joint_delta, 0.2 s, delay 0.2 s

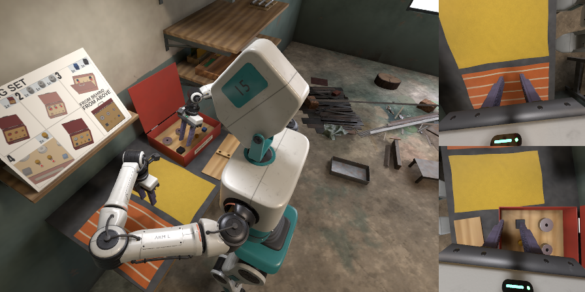R joints 105 49 -109 99 -73 64 -29, 501 -176 132, 10 31 -95, 96 -28 1, 45. L joints 102 43 -100 106 -82 86 -29, 443 184 140, -1 1 -100, -100 2 1, 45. Torso joints 370. Base. Camera -41 510 1039, 30 -60 -74, -88 -47 3

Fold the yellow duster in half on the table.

R527304482458494581551500 L453426490421472461491500 T499 B500500500
